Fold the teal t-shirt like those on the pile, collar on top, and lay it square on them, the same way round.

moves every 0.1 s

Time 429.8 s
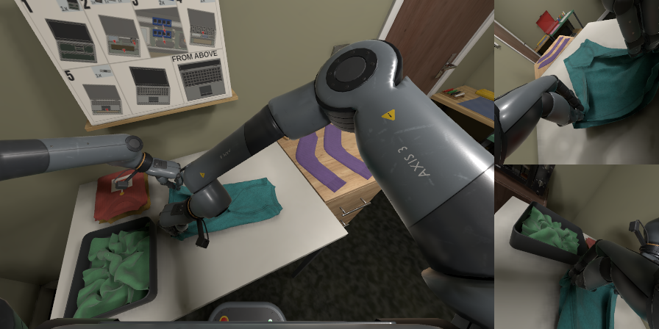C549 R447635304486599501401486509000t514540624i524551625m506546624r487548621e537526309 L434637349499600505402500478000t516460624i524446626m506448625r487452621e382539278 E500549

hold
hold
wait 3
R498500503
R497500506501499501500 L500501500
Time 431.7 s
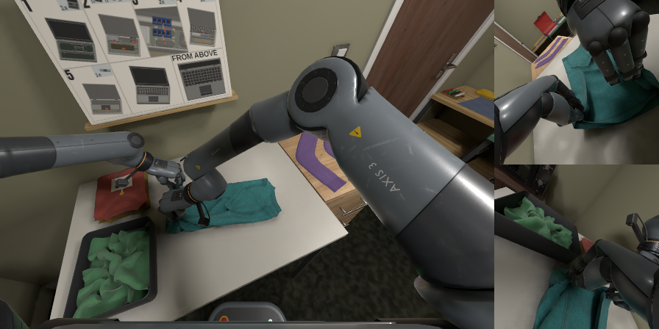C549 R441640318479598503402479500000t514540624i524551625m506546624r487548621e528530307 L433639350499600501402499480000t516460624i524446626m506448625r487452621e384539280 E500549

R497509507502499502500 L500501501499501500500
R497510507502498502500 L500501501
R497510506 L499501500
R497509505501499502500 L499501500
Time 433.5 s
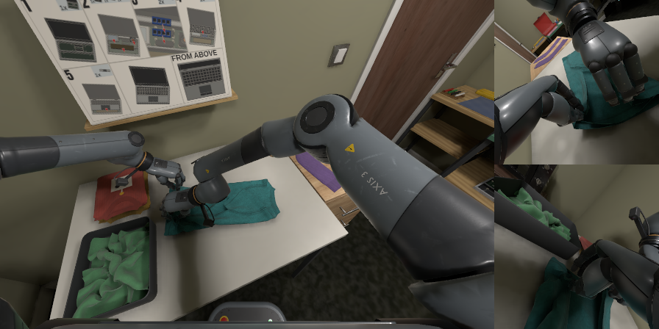C549 R438647322470595506405470497017t517530623i525564625m506563624r486568622e534544310 L433640350500600500402500481000t516460624i524446626m506448625r487452621e384541281 E500549

R498500500500501504500t500496500i500503500
R498500500500501504500t500501500
R498500501500501504500
R498500501499501504500
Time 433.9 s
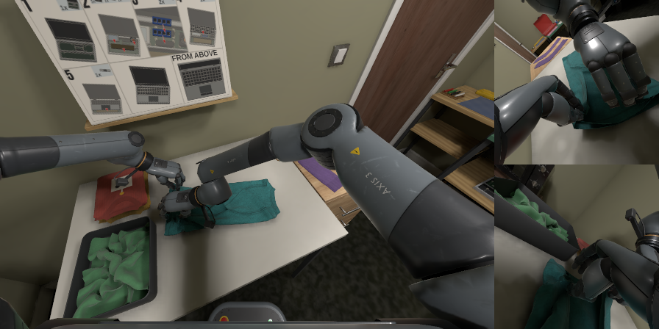C549 R437646323464593507407464499031t517523623i526570625m506570625r485570621e538549311 L433640350500600500402500481000t516460624i524446626m506448625r487452621e384541281 E500549

R497500501499501504500
R496499500500501504500
R495500500500501504500
R494500501500500504500
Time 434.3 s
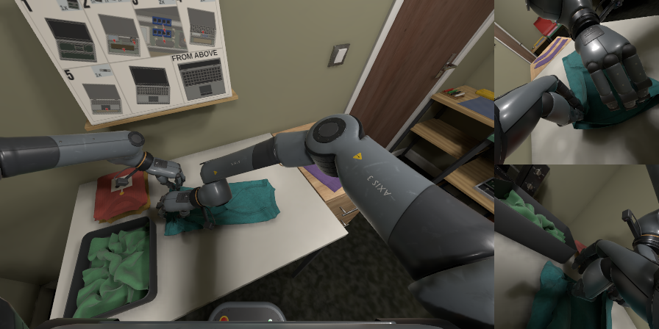C549 R435646323459591507409459500031t517523623i526570625m506570625r485570621e541554311 L433640350500600500402500481000t516460624i524446626m506448625r487452621e384541281 E500549

R493500501500500503500
R493500502500501503500
R493500501500502504500
R493500501500501505500
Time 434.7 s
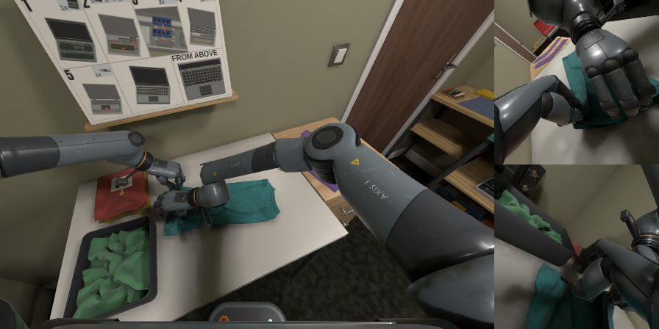C549 R432646324454589507411454501031t517523623i526570625m506570625r485570621e541559310 L433640350500600500402500481000t516460624i524446626m506448625r487452621e384541281 E500549

R495500501500501504500
R497500500500501504500
R499497499
R501493498500500500500
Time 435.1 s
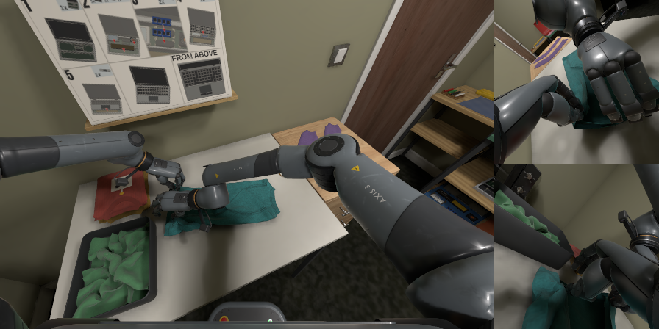C549 R430646324450586508414449502031t517523623i526570625m506570625r485570621e543563310 L433640350500600500402500481000t516460624i524446626m506448625r487452621e384541281 E500549

R502489498
R503487497500500498500
R504487496500499497500
R506488496499498496500
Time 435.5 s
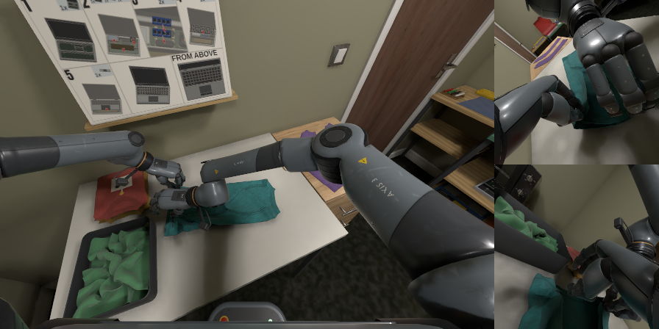C549 R431641323452587508412452502031t517523623i526570625m506570625r485570621e544557311 L433640350500600500402500481000t516460624i524446626m506448625r487452621e384541281 E500549

R509489494498498495500
R512489492498497494500
R515489490498497494500
R517489489498497494500
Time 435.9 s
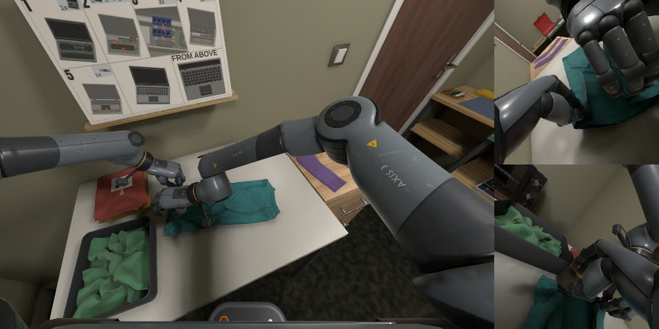C549 R437636319459591504409459499031t517523623i526570625m506570625r485570621e544545312 L433640350500600500402500481000t516460624i524446626m506448625r487452621e384541281 E500549

R517491488498497494500
R517492489498497495500
R516494489499497495500
R515495489499497495500
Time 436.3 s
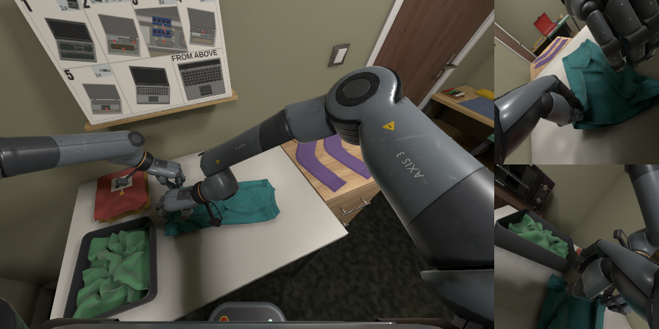C549 R444633314466594500406466496031t517523623i526570625m506570625r485570621e544533312 L433640350500600500402500481000t516460624i524446626m506448625r487452621e384541281 E500549

R515496490499498496500
R514497491499499496500
R514498491500499496500
R513498492500498497500
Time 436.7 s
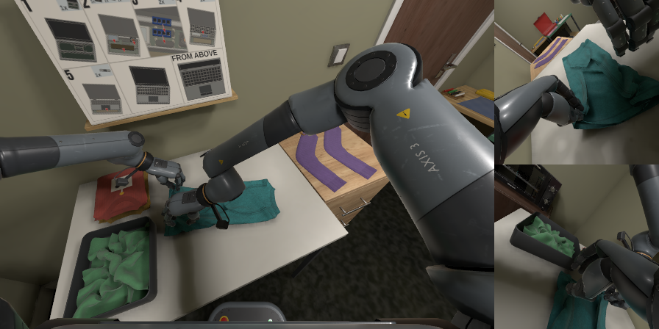C549 R451631310472596498404472495031t517523623i526570625m506570625r485570621e545527311 L433640350500600500402500481000t516460624i524446626m506448625r487452621e384541281 E500549

R512499492500498498500
R511499492500498498500
R508500495500499498500
R503500498
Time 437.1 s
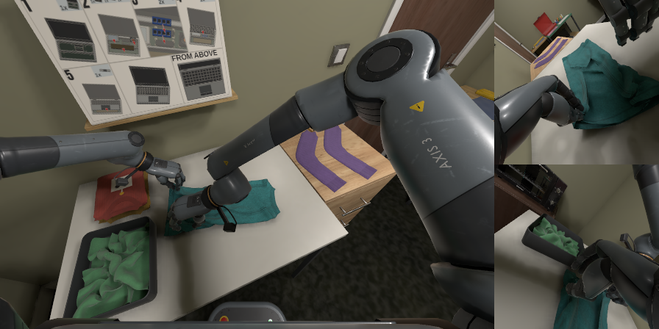C549 R455631307475597498404474492031t517523623i526570625m506570625r485570621e547524310 L433640350500600500402500481000t516460624i524446626m506448625r487452621e384541281 E500549

hold
hold
L501500497500501501500
L501500494500501502500
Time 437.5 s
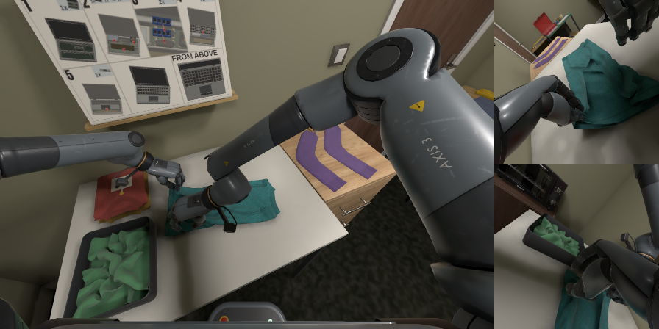C549 R455631307475597498403475492031t517523623i526570625m506570625r485570621e546524310 L433640349499600500402499482000t516460624i524446626m506448625r487452621e384540281 E500549

L501499492
L500499491500500502500
L500500491499501503500
L501501490
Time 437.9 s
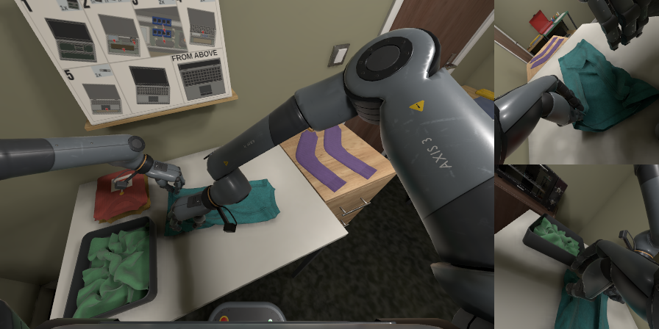C549 R455631307475597498403475492031t517523623i526570625m506570625r485570621e546524310 L433640346497600499402497482000t516460624i524446626m506448625r487452621e383539280 E500549

L501501490499501503500
L501501490
L501502491500501503500
L501504491500500503500
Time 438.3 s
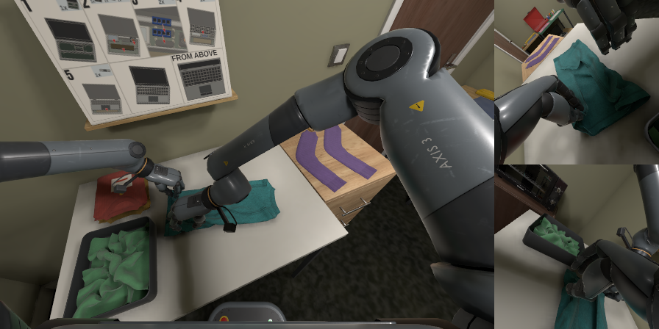C549 R455631307475597498403475492031t517523623i526570625m506570625r485570621e546524310 L433640342492600499402492484000t516460624i524446626m506448625r487452621e383537278 E500549

L501505492499500503500
L501507492499501503500
L501508492500501503500
L500509493500501503500
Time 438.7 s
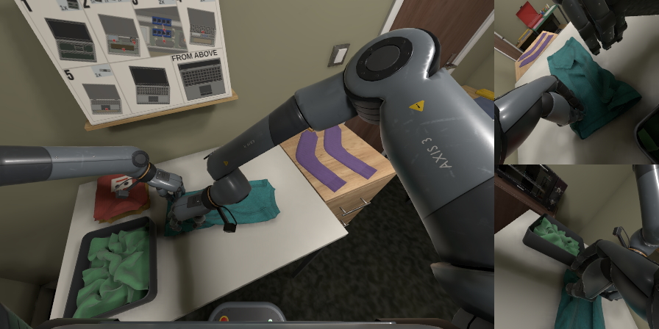C549 R455631307475597498403475492031t517523623i526570625m506570625r485570621e546524310 L433643338487599498402487485000t516460624i524446626m506448625r487452621e383537278 E500549

L500509494500500503500e503499505
L501509495500500503500
L501508496
L500507497499501502500
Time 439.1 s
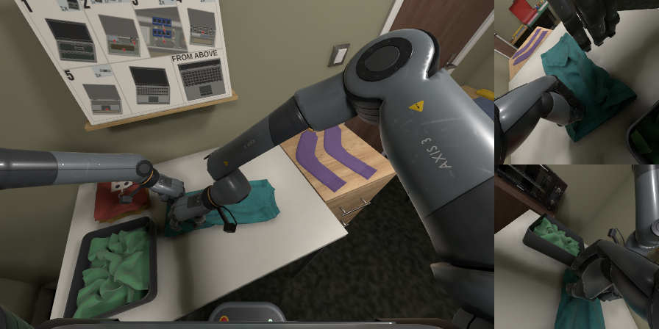C549 R455631307475597498403475492031t517523623i526570625m506570625r485570621e546524310 L433647336484599498403483485000t516460624i524446626m506448625r487452621e384537280 E500549

hold
hold
hold
hold
R506500503t500505500i500495500m500494500r500495500 Lt506465482i498521490m500511494r500499500
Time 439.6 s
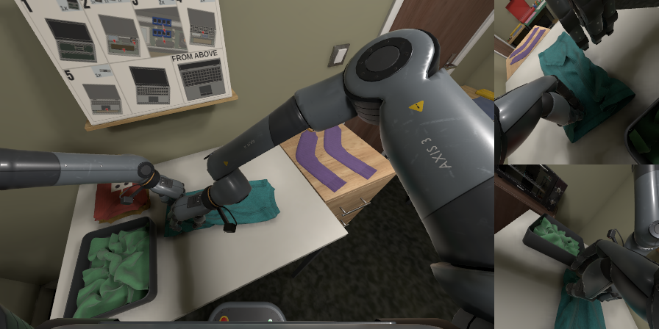C549 R455631307475597498403475492031t517523623i526570625m506570625r485570621e546524310 L433648336482598497403482486000t516460624i524446626m506448625r487452621e384537280 E500549

R512500506500500499500 L499500500t503482492i499508496m500500498r499492500
R515500507500501498500i500495500m500494499r500495500 L499500499500500501500t502506498i501491499m500488499r498482500
R516500507t500504500i500495500m500494499r500495500 L499500499t501517499i501484499m500487499r498480500
R516500507501500499500i500495500m500495500r500495500 L498500499500500501500t501520500i502484499m500484500
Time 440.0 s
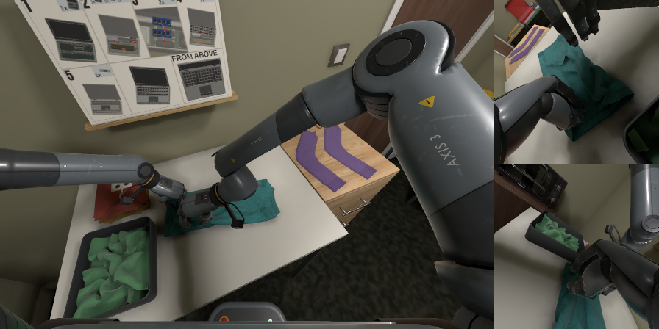C549 R461631310477597498403477493019t517529623i525564625m506563624r486564621e549522310 L432648336482598497403481486009t517464623i525439625m506439624r486437621e384537280 E500549

R516500508501500498500t500504500i500495500m500495500r500495500 L498500499t500514501m500491501
R517500509t500504500i500495500m500495500r500495500 L498500499500500501500t500504500i500497500
R517500509500500498500t500504500i500495500m500495500r500495500 L497500499r500499500
R517501509500500498500t500504500i500495500m500495500r500494500e500491497 L497500499500500501500t500499500
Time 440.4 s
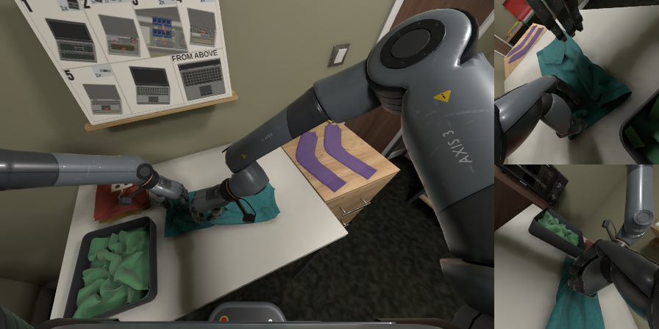C549 R469632313479598499402479493008t517533623i524558625m506557625r486558621e552519309 L431649335480598497403480486031t517477623i526429624m506430625r485430621e384537280 E500549

R517501510500501498500t500504500i499495500m500495500r501494500 L497500499i500501500
R517501510500501498500t500504500i500495500m500496500 L497499499
R518501510500501498500t500504500 L496499499
R517502509500500498500t500504500 L495500498
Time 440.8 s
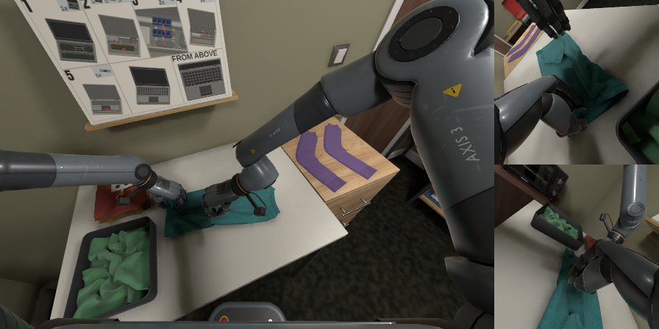C549 R476632318482598499402482494000t517538624i524552625m506552625r487552621e553516308 L430648335480598497403479486031t517477623i526430624m506430625r485430621e383536279 E500549

R517502510500500498500 L494500498
R516501510500501497500t500508497i499494498m500497499 L493500497
R516501510t502520492i499487495m500494497 L492500497
R516502510500500498500t503523489i499485493m500493496 L492500497
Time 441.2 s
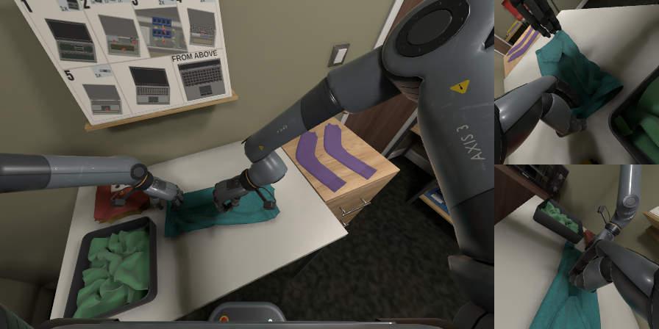C549 R484633322485599499401485495000t517542623i524551625m506550624r487552621e554514307 L427649334480598497403480486031t517477623i526430624m506429625r485430621e382536277 E500549

R516502511500500498500t502514494i499490496m500496498 L492500497
R515502510501500497500t502505498i500495498m500499499 L494500498
R514503510501501497500t501499500i500499499m500501500 L495499498
R514503511 L496498499
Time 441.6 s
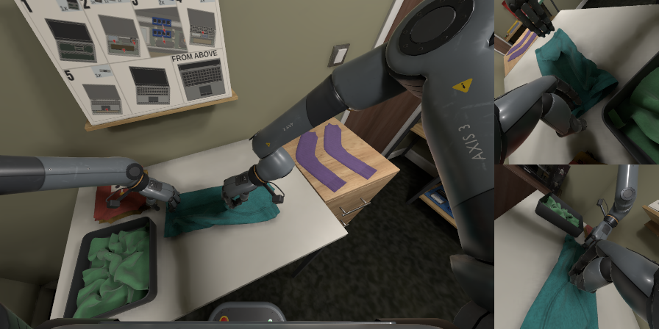C549 R491634326489599500401489495000t517541623i524551625m506550624r487552621e554513306 L424648333480598497403480486031t517477623i526430624m506429625r485430621e381536276 E500549

R514503512500500498500 L497496500500500499500
R515505512 L498493501500500497500
R515507513500500498500m500499500 L499490501501500496500
R514508513500500498500 L498489501501500497500
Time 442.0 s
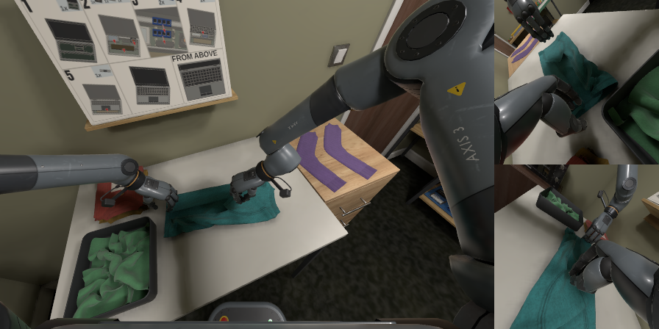C549 R497636332491600500400491495000t517541623i524552624m506550624r487552621e555514307 L423646333483599498402483486031t517477623i526430624m506429625r485430621e380536273 E500549

R512508512500500498500i500498500 L498489502500499497500
R511508510500500498500 L499491502500499497500
R510509510 L500492503500499496500
R508509508500500498500 L500493503500500496500
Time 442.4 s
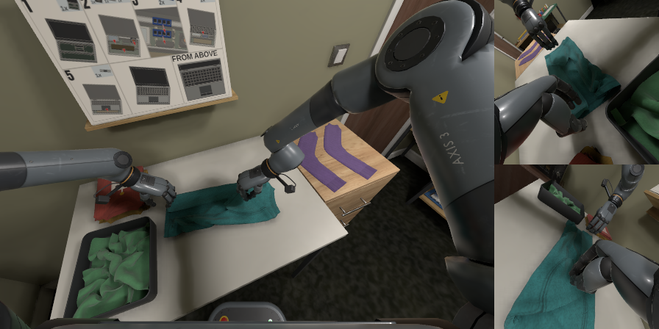C549 R502640336494600499400494495000t517540623i524552625m506550624r487552621e555517308 L423641334488599498402488485031t517477623i526430624m506429625r485430621e379535271 E500549

R505509506i500498499 L501494504501500497500
R503508504501500499500 L502494505501499497500
R502508502 L503494505501499497500
R501508502 L504494505500499497500
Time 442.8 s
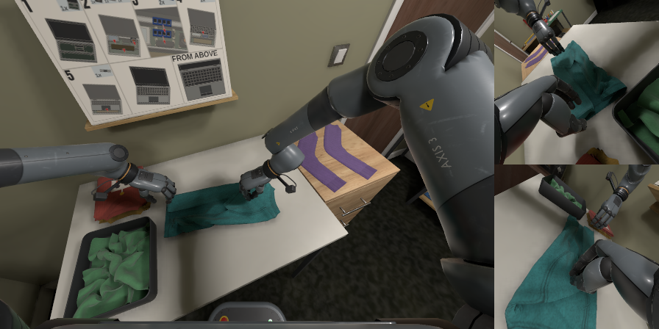C549 R504643338495600500400495495000t517540623i524552625m506550624r487552621e554520309 L423639336493600499402493484031t517477623i526430624m506429625r485430621e379535270 E500549

R501508501 L504495506500499497500
R501508501 L505496507500499496500
R501508501 L505496507501499496500e502500504
R500508500 L505496507501500497500e503499506
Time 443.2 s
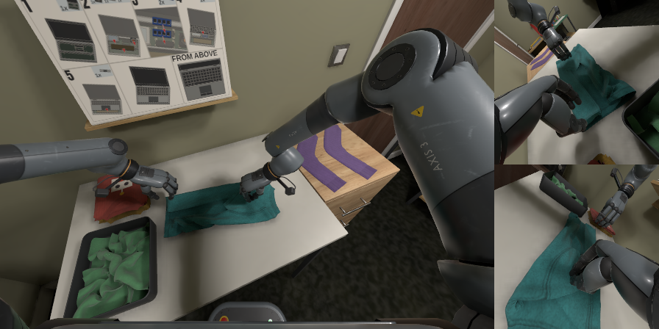C549 R504647339495600500400495495000t517540623i524552625m506550624r487552621e554524310 L426637339499600500402499482031t517477623i526430624m506429625r485430621e380535272 E500549

R500507500 L506496507501500497500
R501507500 L507497507501499497500
R500507500 L506498507500499498500
hold
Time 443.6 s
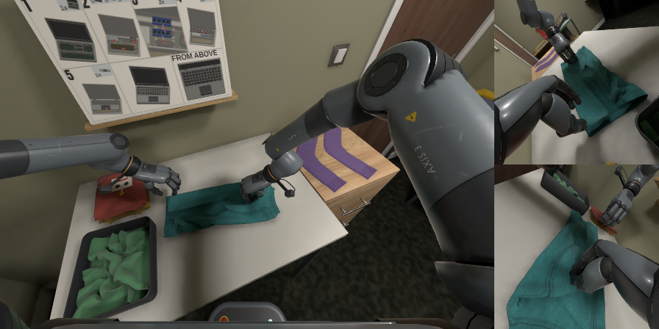C549 R504650339495600500400495495000t517540623i524552625m506550624r487552621e554526311 L429635342502600500402502482031t517477623i526430624m506429625r485430621e380536274 E500549

R500501500t501508498i499493498m500497499r500496500 L501499501500500499500
Rt503521491i499486494m500494497
Rt505532484i498479490m500490495
Rt505531483i498479490 L500500500
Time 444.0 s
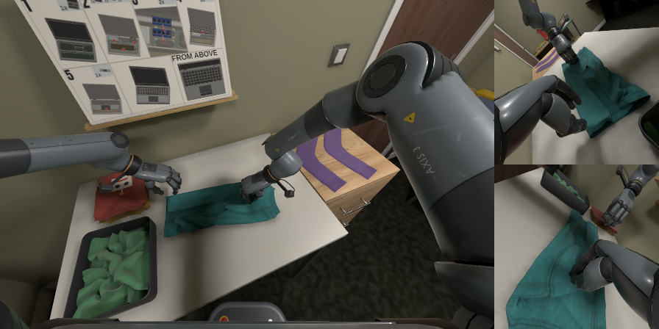C549 R504651339495600500400495495000t516544622i524550625m506549624r487548621e554527311 L429635342503600500402503482031t517477623i526430624m506429625r485430621e381536274 E500549

hold
R501500501
R502500501
R504500502500499500500i498479489
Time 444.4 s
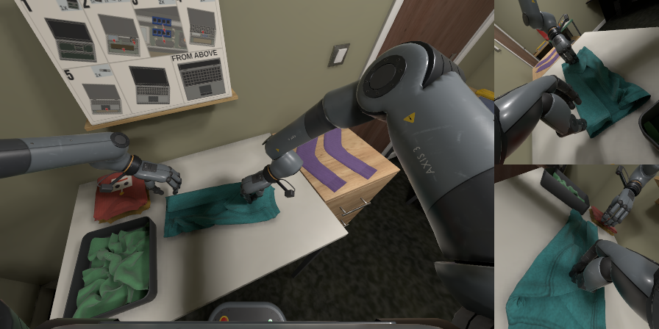C549 R505651339495600500400495495000t515545621i524550625m506549624r487548621e554527311 L429635342503600500402503482031t517477623i526430624m506429625r485430621e381536274 E500549

R505500503
R506500503500499500500
R506500503500498499500m500490494
R507500504500498499500
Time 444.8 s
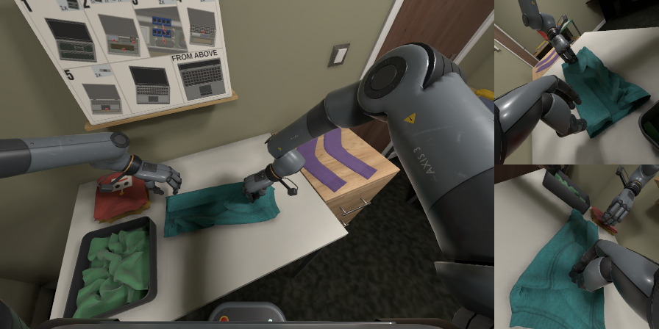C549 R507651340496600500400496493000t515545621i524550625m506549624r487548621e554527311 L429635342503600500402503482031t517477623i526430624m506429625r485430621e380536274 E500549

R507500505500498500500
R508500505500498500500
R508500505500498500500
R508499505500498500500
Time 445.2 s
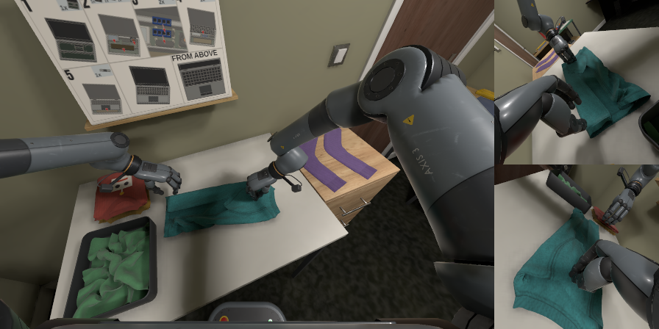C549 R510651342496600500401496491000t515545621i524550625m506549624r487548621e555528311 L429635342503600500402503482031t517477623i526430624m506429625r485430621e381536274 E500549

R507500504500498500500
R507500504500498500500
R507500504
R507500504500499500500
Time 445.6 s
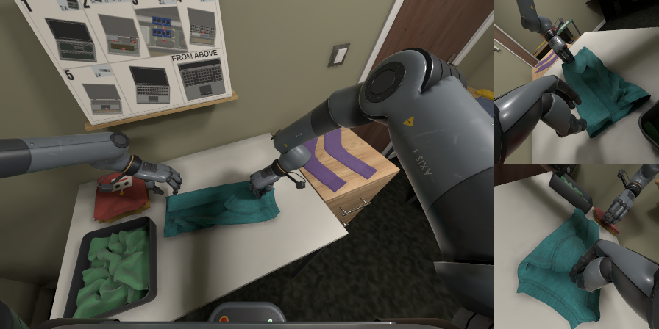C549 R513651345496600500401496488000t515545621i524550625m506549624r487548621e556529311 L429635342503600500402503482031t517477623i526430624m506429625r485430621e381536274 E500549

R506500503500498500500
R505500503
R504500503500499500500
R503498502t505524488i499484492m500493496r500504500
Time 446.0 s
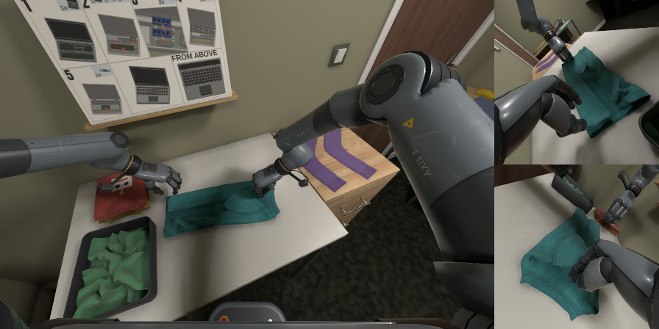C549 R516651346496600499401496485000t515545621i524550625m506549624r487548621e557530312 L429635342503600500402503482031t517477623i526430624m506429625r485430621e381536274 E500549

R501494500t504517491i499489494m500496497
R500491500500500501500t502510495i499493496m500498498
R500491499t501503498i500496499m500500499
R500491499500500501500t500496500i500499500m500501501
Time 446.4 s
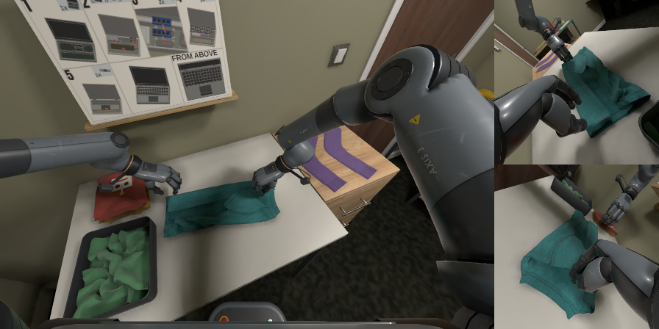C549 R516648346495600499401495485000t515544621i524552624m506551624r487551621e558527311 L429635342503600500402503482031t517477623i526430624m506429625r485430621e381536274 E500549

R500491499500500501500i500499500m500501501
R499491499500500502500
R499491499
R498491498499500501500
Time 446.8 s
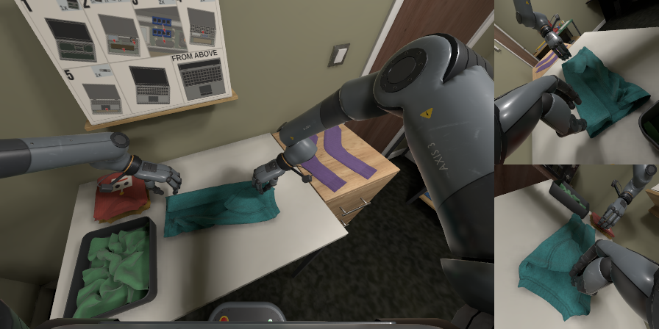C549 R516644346493600499401493485000t515540621i524552625m506552625r487552621e559524310 L429635342503600500402503482031t517477623i526430624m506429625r485430621e381536274 E500549

R496491497
R493491495500499500500
R488491492t501501500
R483490489m500499500
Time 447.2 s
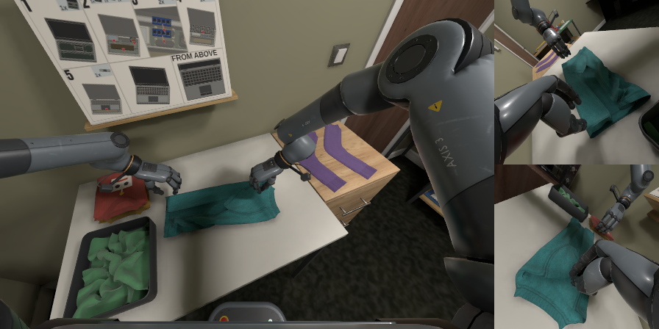C549 R512640343493600499402492484000t515540621i524552625m506552625r487552621e558520309 L429635342503600500402503482031t517477623i526430624m506429625r485430621e380536274 E500549

R479490487500499500500i500499500
R475491486t501502500
R472492484i500498499
R471492483
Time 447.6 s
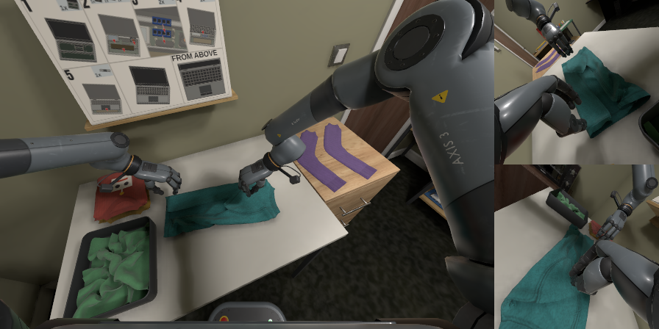C549 R503636339493600499402493484000t516541622i524552625m506551625r487552621e553516308 L429635342503600500402503482031t517477623i526430624m506429625r485430621e381536274 E500549

R470492483500499500500m500499499
R470493484
R470494485500499500500e480495496
R472497486m500499500e481498497
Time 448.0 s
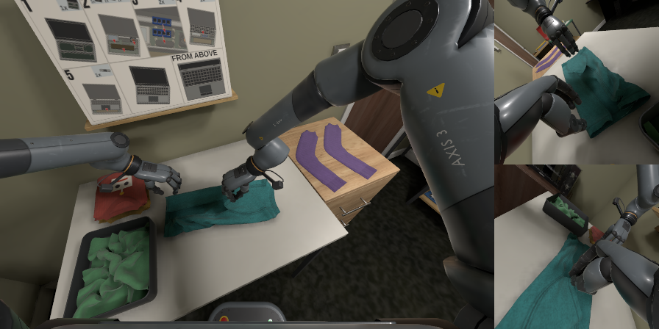C549 R489633331493600499402493482000t516541622i524551625m506551625r487552621e546513306 L429635342503600500402503482031t517477623i526430624m506429625r485430621e381536274 E500549

R474498488500499501500e483499497
R475499489e485501498
R477500491500499500500t501502500e486502498
R478500491
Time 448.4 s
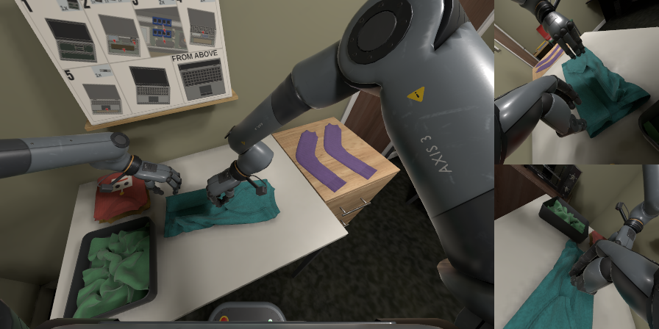C549 R478633326493600499402493481000t516541622i524552625m506551625r487552621e539513305 L429635342503600500402503482031t517477623i526430624m506429625r485430621e381536274 E500549

R478500490
R478500491
R478501492500499501500
R480501492
